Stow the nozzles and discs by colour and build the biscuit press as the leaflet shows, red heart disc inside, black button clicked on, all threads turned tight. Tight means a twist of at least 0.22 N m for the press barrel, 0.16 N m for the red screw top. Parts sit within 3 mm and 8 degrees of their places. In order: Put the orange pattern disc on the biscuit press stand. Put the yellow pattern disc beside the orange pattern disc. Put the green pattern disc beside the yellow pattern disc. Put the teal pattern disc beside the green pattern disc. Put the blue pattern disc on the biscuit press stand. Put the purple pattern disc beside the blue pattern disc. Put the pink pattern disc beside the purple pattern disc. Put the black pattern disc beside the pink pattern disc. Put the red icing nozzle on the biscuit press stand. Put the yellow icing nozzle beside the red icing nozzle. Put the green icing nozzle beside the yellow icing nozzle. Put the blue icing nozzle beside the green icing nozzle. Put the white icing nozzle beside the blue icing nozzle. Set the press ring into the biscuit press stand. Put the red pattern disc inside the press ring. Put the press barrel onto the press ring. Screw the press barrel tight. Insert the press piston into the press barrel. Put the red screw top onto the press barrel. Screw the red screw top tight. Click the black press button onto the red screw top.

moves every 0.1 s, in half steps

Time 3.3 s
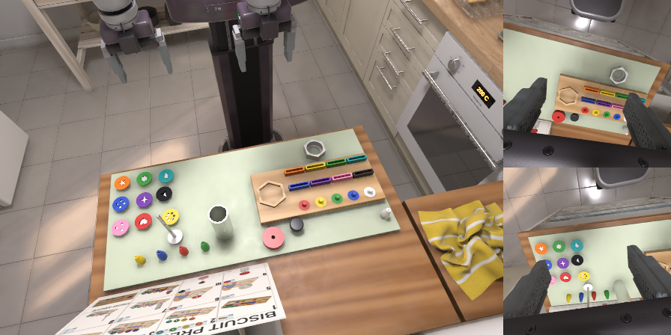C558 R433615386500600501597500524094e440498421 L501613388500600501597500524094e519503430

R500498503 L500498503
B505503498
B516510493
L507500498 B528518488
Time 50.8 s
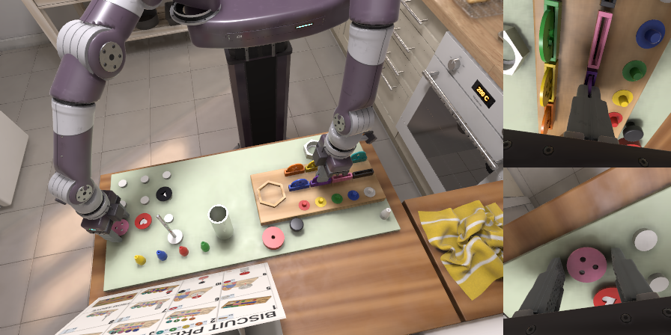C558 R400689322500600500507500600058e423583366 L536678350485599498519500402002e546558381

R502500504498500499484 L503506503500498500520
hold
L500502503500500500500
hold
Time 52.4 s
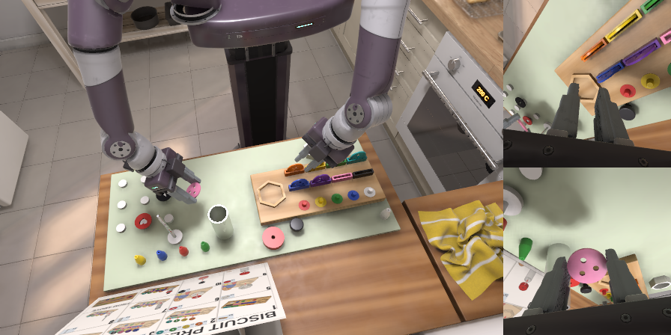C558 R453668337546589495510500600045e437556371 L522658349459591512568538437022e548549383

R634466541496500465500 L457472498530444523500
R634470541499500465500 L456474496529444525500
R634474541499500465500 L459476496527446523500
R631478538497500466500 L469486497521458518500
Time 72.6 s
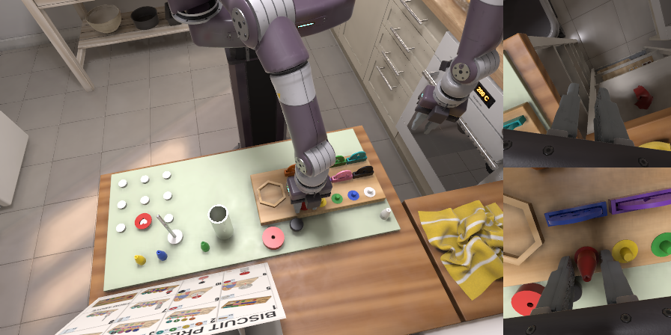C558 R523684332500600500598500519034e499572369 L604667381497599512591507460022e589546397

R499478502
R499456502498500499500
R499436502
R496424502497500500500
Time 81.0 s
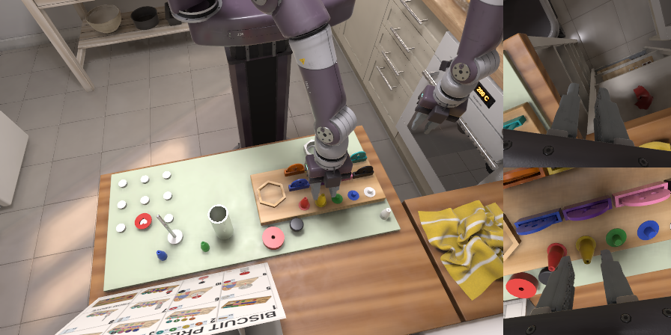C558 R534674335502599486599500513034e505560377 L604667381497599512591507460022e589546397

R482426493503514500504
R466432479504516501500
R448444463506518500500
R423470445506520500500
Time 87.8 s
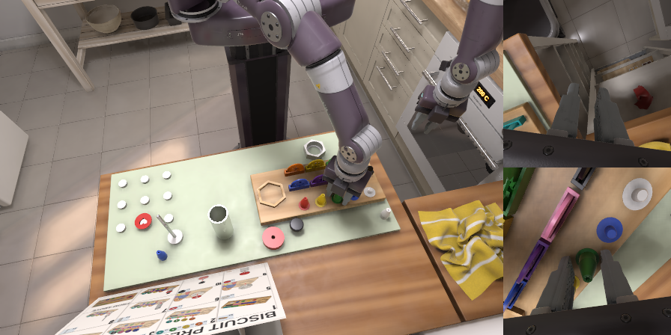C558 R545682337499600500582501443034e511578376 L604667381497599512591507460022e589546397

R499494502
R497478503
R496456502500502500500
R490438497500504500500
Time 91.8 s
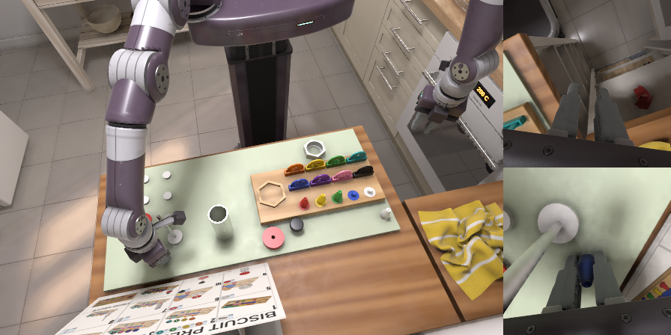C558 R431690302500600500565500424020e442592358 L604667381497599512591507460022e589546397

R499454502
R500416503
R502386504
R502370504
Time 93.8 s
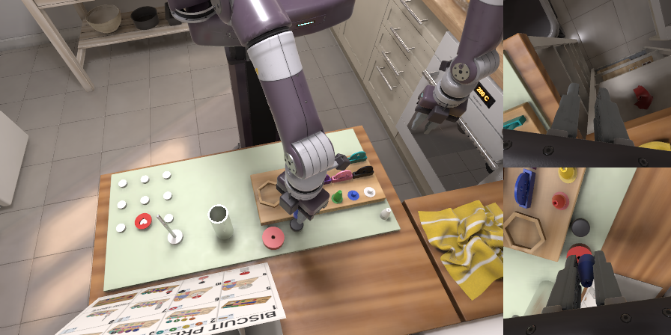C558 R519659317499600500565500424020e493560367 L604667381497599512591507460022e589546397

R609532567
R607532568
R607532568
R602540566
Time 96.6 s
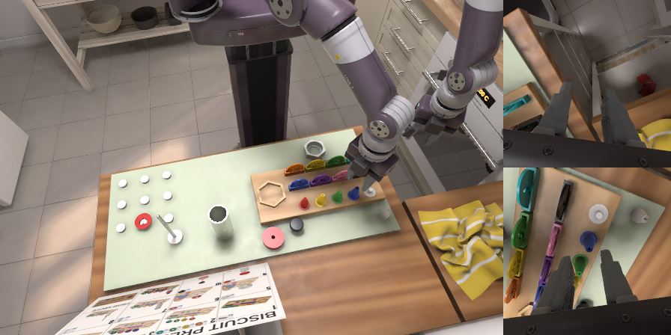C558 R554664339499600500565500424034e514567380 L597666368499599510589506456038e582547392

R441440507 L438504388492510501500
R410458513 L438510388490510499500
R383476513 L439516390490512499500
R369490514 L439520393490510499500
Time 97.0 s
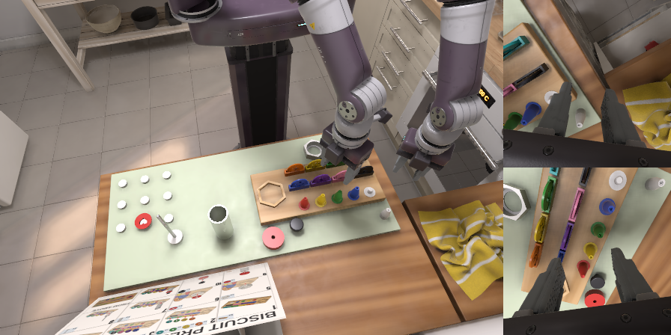C558 R540656341500600500565500424058e504549380 L586668346500600506586503449038e572556382

R365498516 L443524401490510499500
R366500515 L459528431
R368500513 L479528463494504500500
R367502507 L493518486
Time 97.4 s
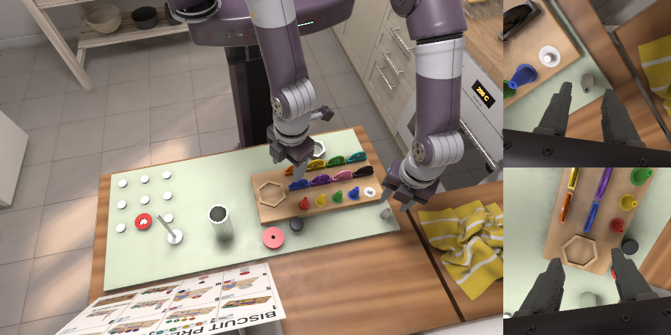C558 R508655344500600500566500424058e490539378 L576674328500600501583501444038e566569377

R366504503
R365508498
R367510492499500502500 L499498502
R368510485
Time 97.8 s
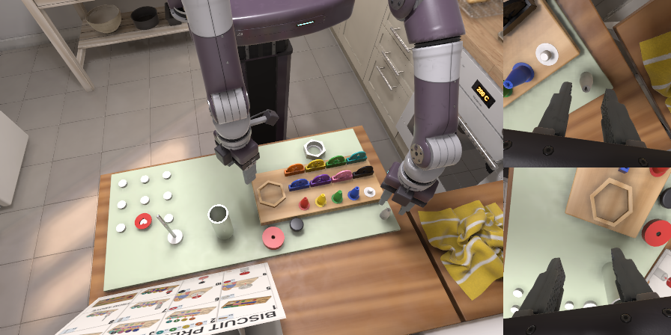C558 R480657343501600500565500424058e472537374 L576675327500600500583500444038e566569377

R368510479
R370514476
R373514470
R374516466
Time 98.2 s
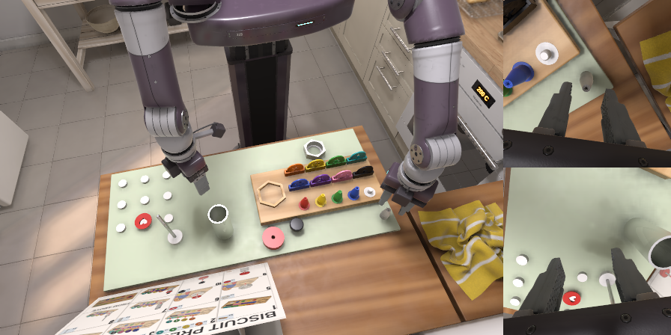C558 R452660338501600500566499424058e454540370 L576675327500600500583500444038e566569377

R372518464
R374518463
R378524464
R395550468
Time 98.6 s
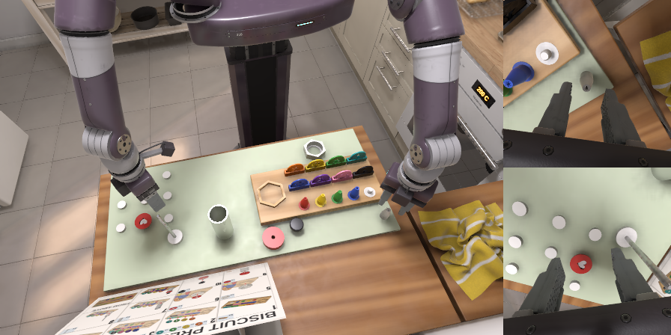C558 R429663331501600500565499424058e437549368 L575675327500600500583500444038e566569377

R417572477
R451570487
R480552496
R497526500
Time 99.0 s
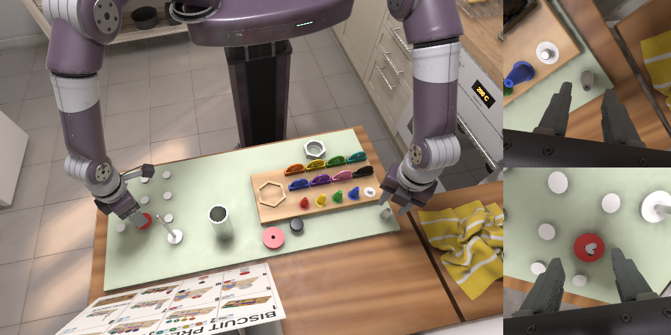C558 R414677326501600501565500424058e430565365 L575675327500600500583500444038e566569377

hold
hold
R500498503
L500500503
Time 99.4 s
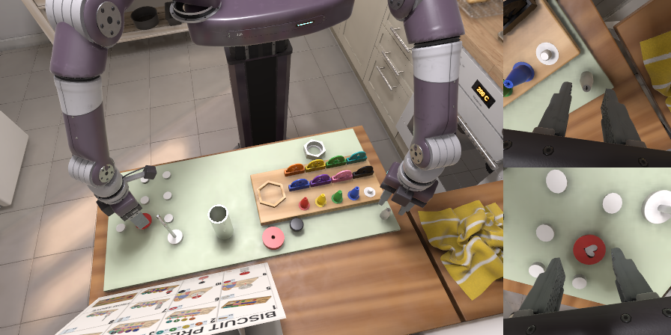C558 R414680326500600500565500424058e430565365 L575675327500600500583500444038e566569377

L500514500
L500532500
L499550502
L500558503
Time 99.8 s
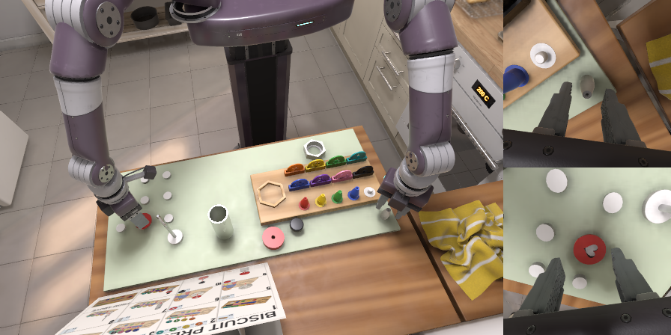C558 R414680326500600500565500424058e430565365 L575682327500600500583500444038e565576376

L500550503
L500532503
L500514503
hold
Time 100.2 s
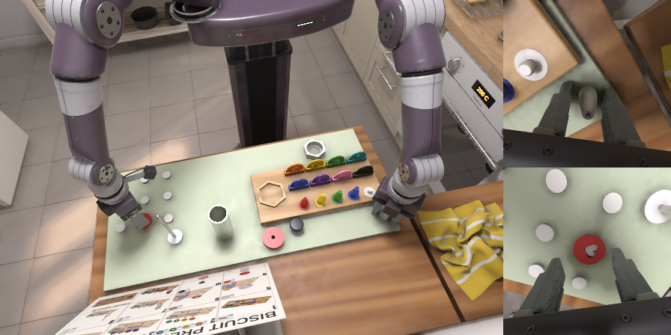C558 R414680326500600500565500424058e430565365 L575690327500600500583500444038e565584376

hold
L502498501500500500478
hold
hold
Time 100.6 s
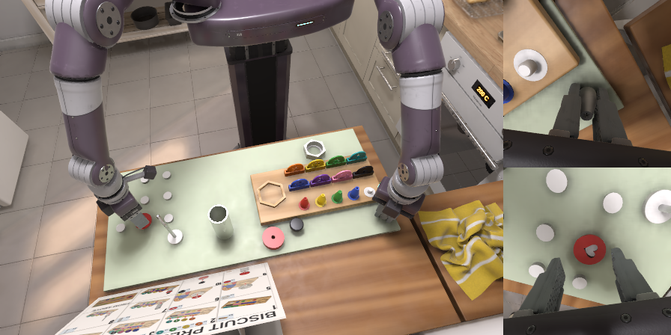C558 R414680326500600500565500424058e430565365 L575690327500600500583500444020e565584376

hold
L502494504
L502480504
L500460503
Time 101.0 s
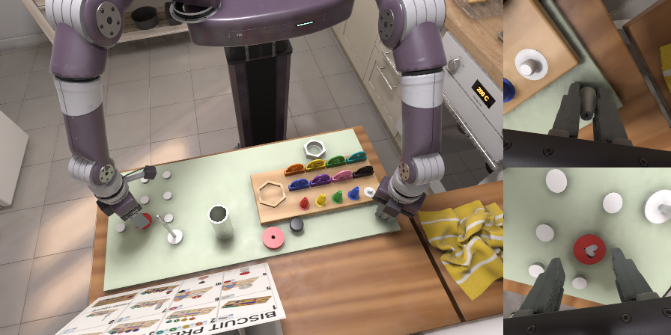C558 R414680326500600500565500424058e430565365 L575689327500600500583500444020e565582376

L498430509
L492412522
L474440552
L461484580
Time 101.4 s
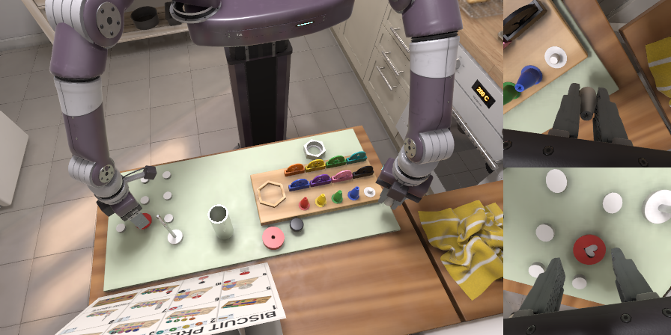C558 R414680326500600500565500424058e430565365 L572674332500600499583499444020e564564378

L467512569
L480520541
L492516519
hold
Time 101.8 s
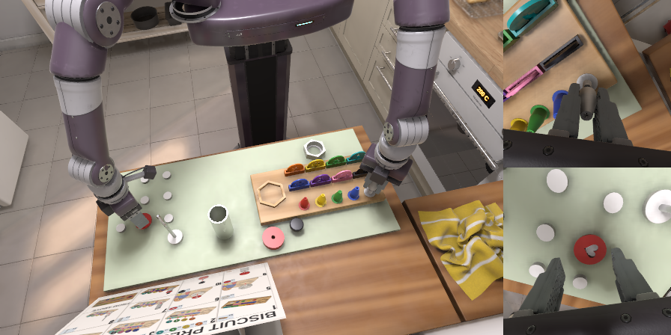C558 R414680326500600500565500424058e430566365 L567677342500600500583500444020e561561380

hold
hold
hold
hold
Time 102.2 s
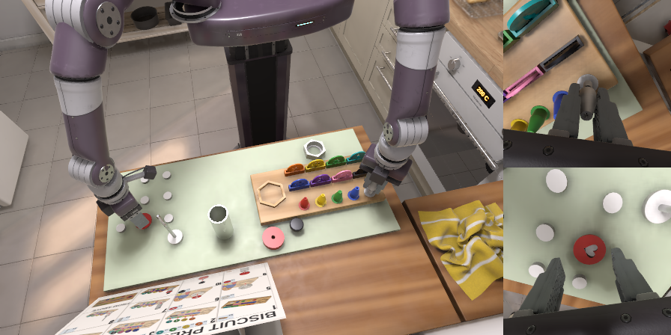C558 R414680326500600500565500424058e430565365 L567677342500600500583500444020e561561380

L502506501499500502500
R502498501 L503516503497500503500
L503520503
L502522501499500502500
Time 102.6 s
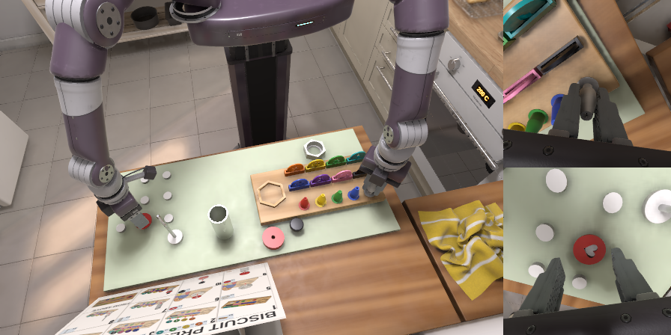C558 R414680326500600500565500424058e430566365 L567680342499600499583501444020e562564379

L500520503
L500516503
L500510503
L502502501500500500514
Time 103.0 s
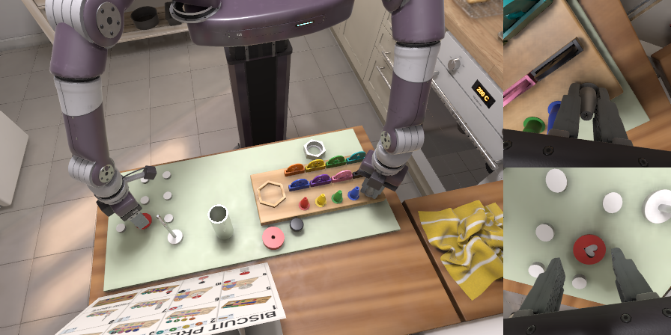C558 R414680326500600500565500424058e430566365 L567684342499600499583501444020e562567379

hold
hold
hold
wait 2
L502478504
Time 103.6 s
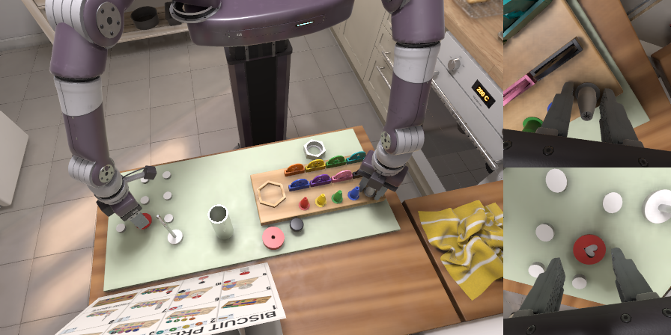C558 R414680326500600500565500424058e430566365 L567684342499600500583501444034e562567379

L502456504
L499436504
L494428510500498500538
L481434526500492500500
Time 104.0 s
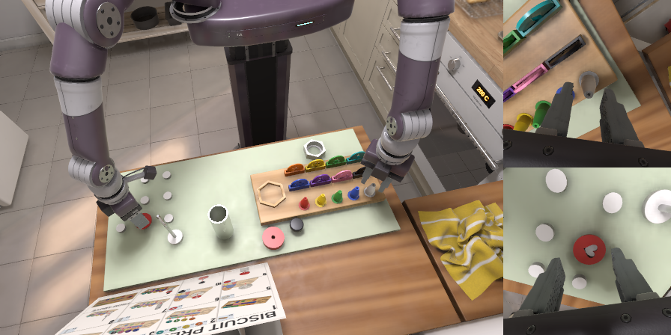C558 R414680326500600500565500424058e430566365 L567672343499600499583500444048e562556381

L465448544500482500500
L444474568502466501500
L426500589502450501500
L417520600502442501500
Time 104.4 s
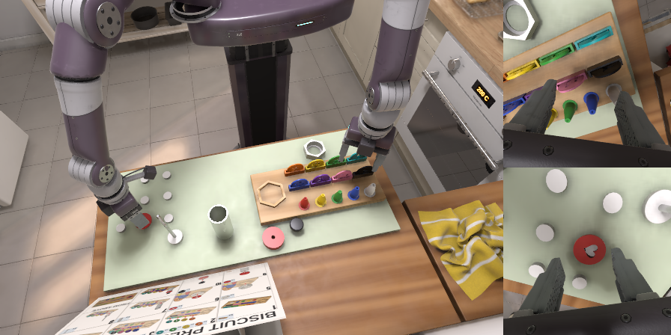C558 R414680326500600500565500424058e430566365 L555666356499600499594500466072e554545387

L416530602502440501500
L420536597502444501500
L429538586503448503500
L453536557502462501500
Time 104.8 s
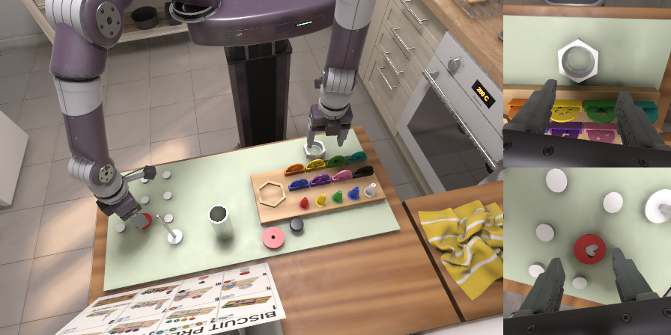C558 R414680326500600500565500424058e430566365 L540672374500600499600500503072e540547389

L478532531502476501500
L492518512500488500500
hold
L500498500
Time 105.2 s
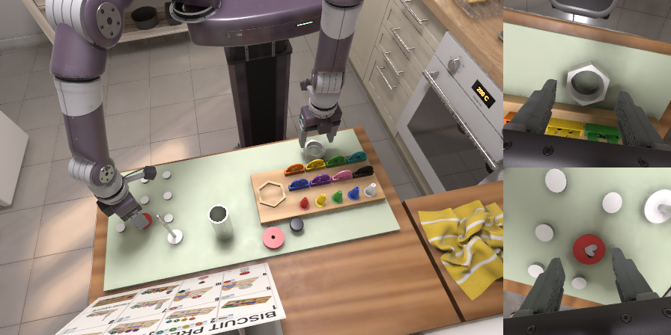C558 R414680326500600500565500424058e430566365 L535678380500600499598500519072e537551389

hold
hold
L502510501
L503522500
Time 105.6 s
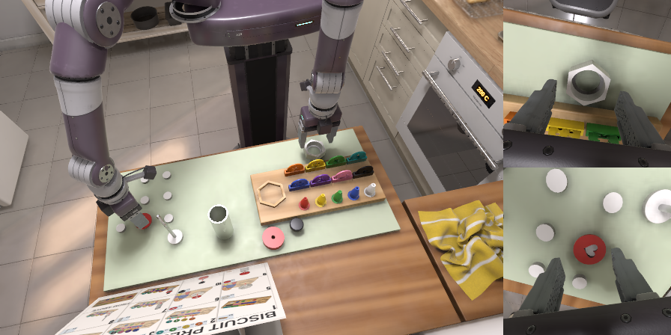C558 R414680326500600500565500424058e430566365 L535679380500600500598500519072e537552388

L503532500
L503538500
L502532501
L502520504502500501479
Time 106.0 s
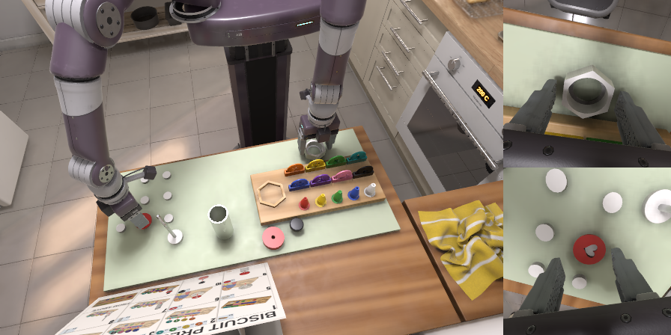C558 R414680326500600500565500424058e430566365 L536686379500600500598500519072e537559387

L502508504
hold
L502500501
L502496501
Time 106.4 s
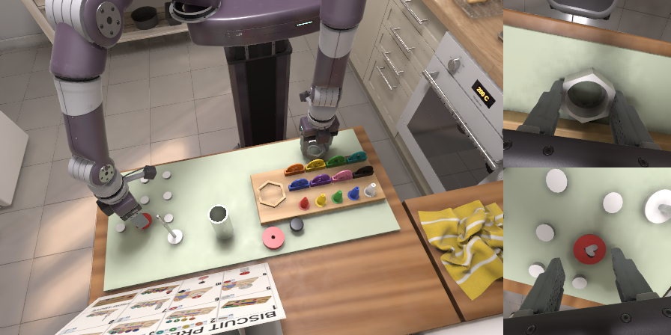C558 R414680326500600500565500424058e430566365 L536688380500600501598500519056e537561388

L502480501499500502494
L502458501
L499424502
L494398495
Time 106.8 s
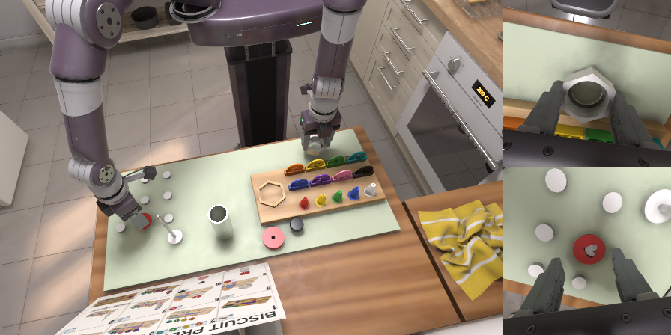C558 R414680326500600500565500424058e430566365 L535678379500600499598500519056e538552392

L472404471
L449430443
L430466422
L421498411
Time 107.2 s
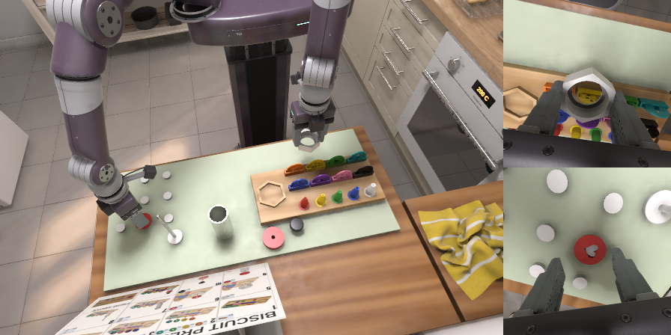C558 R414680326500600500565500424058e430566365 L525663368500600500598500519056e533542394

L418516408
L421526411
L426536418
L434546430
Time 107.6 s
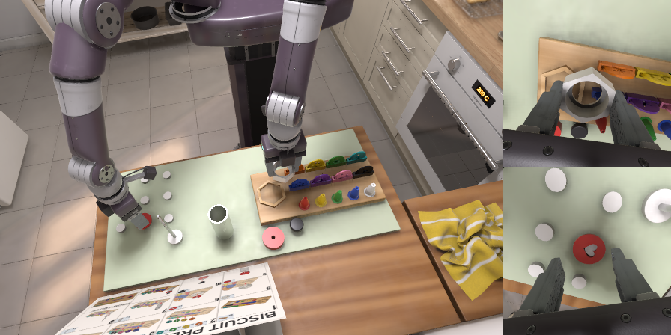C558 R414680326500600500565500424058e430565365 L508669349501600501598499519056e524556387

L458548456
L483542480
L497524495
hold
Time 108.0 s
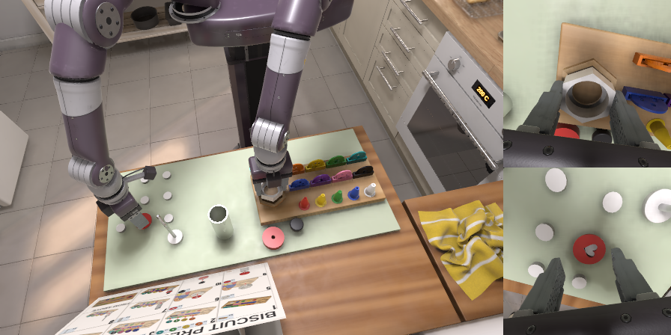C558 R414680326500600500565500424058e430565365 L502678342500600500598500519056e521567384

hold
hold
hold
L502502501
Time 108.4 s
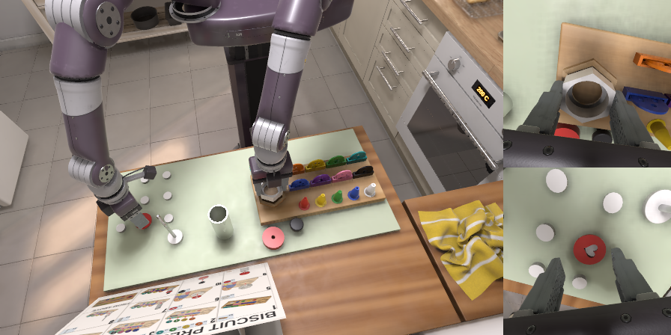C558 R414680326500600500565500424058e430566365 L502678342500600500598500519056e521567384

L503506500
L504510501498500499500
L503510503
L500508503
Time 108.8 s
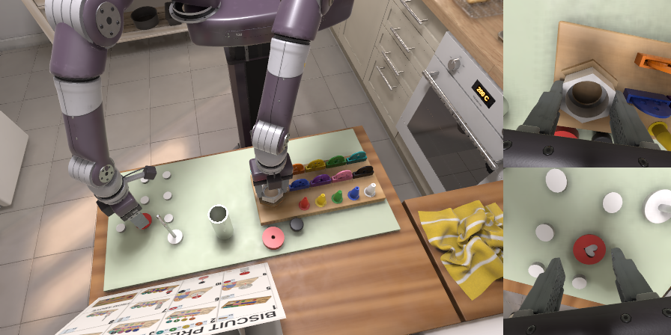C558 R414680326500600500565500424058e430565365 L502680342500600500598500519056e520569384

L502508501
L502508501
L502506501500500500513
L500502503
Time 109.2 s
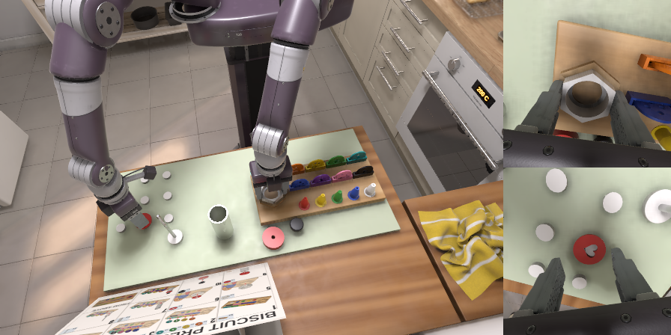C558 R414680326500600500565500424058e430565365 L502682342500600500598500519070e520571384

hold
hold
L503498503
hold
hold
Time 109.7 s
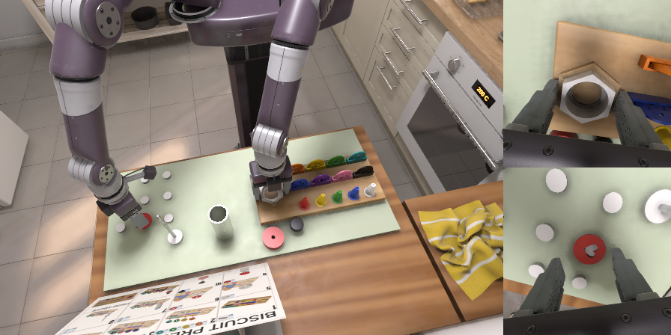C558 R414680326500600500565500424058e430565365 L502682342501600500598500519069e520571384

hold
L503480503
L505460504502500501500
L513444509504500501500
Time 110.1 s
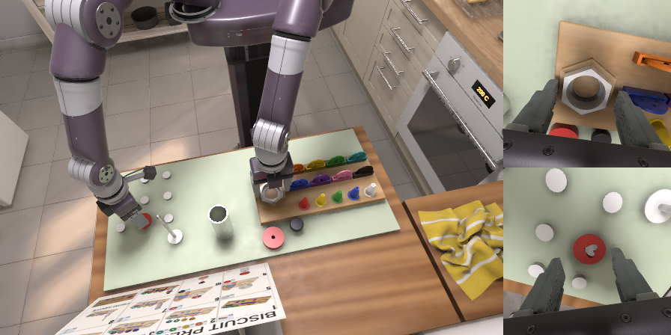C558 R414680326500600500565500424058e430565365 L503677342500600500598500519069e521568384

L525438516
L546438526504500501500
L568442537506500500500
L592456550507500501500
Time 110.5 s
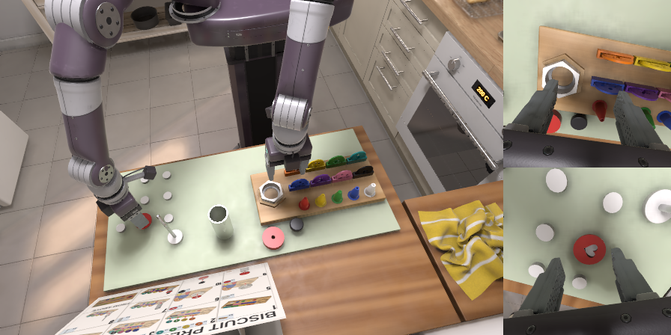C558 R414680326500600500565500424058e430566365 L512665347499600503598500519069e527553387

L607472557507500501500
L612482559507500501500
L614490561508500499500
L613498562508500499500
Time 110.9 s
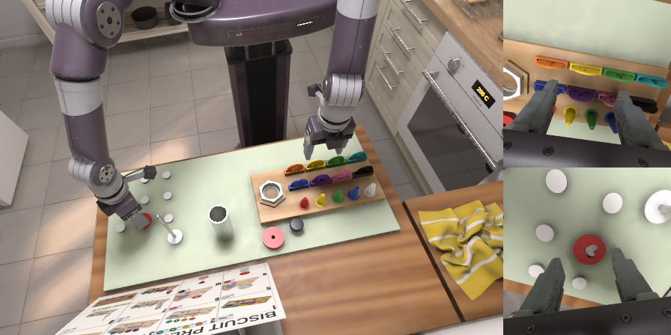C558 R414680326500600500565500424058e430566365 L538661360498600508598501519069e541543390

L613502562508500499500
L611506558507500498500
L602514556507500498500
L570526539
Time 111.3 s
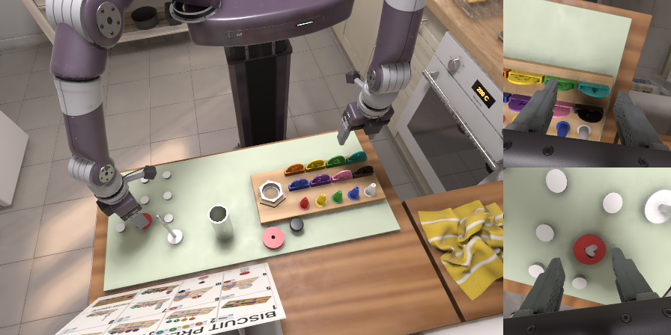C558 R414680326500600500565500424058e430566365 L558663370497599512598501518069e557541392

L534532521
L512522508
hold
hold
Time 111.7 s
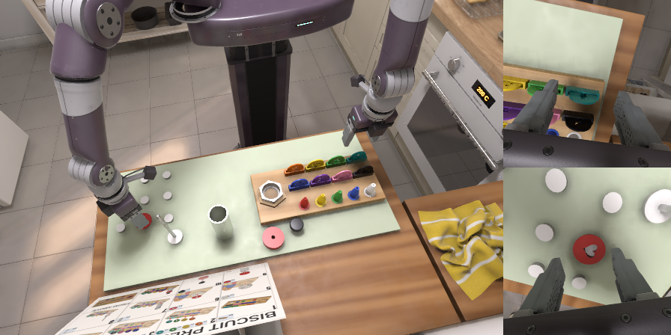C558 R414680326500600500565500424058e430566365 L562667373498599513598500518069e560545391

hold
hold
hold
R504518501
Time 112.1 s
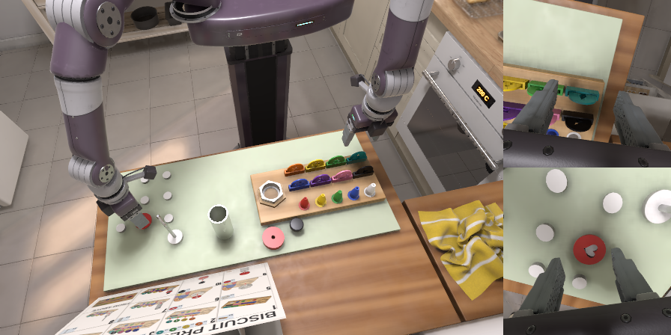C558 R414680326500600500565500424058e430566365 L562667373498599513598500518069e560545391

R506536500
R504540501
R502532501
R503518503
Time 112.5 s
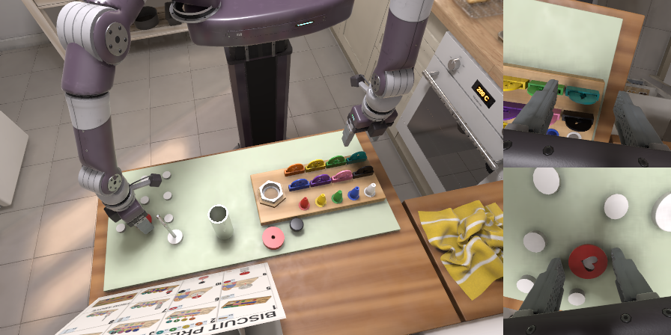C558 R415688326500600500565500424058e430573363 L562667373498599513598500518069e560545391

R503502503499500502484
hold
R502496504500500500500
R500498503
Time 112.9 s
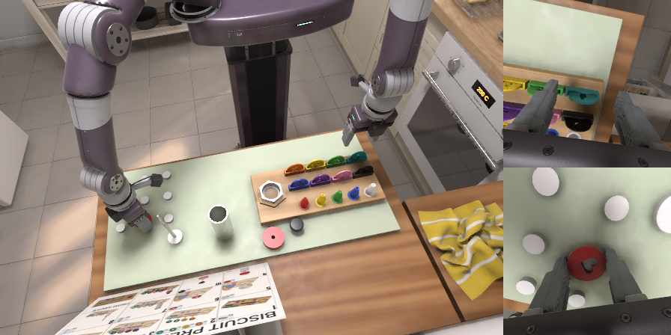C558 R415688326500600500565500424045e430574363 L562667373498599513598500518069e560545391

R502496501
R506480505
R520462514
R553458530
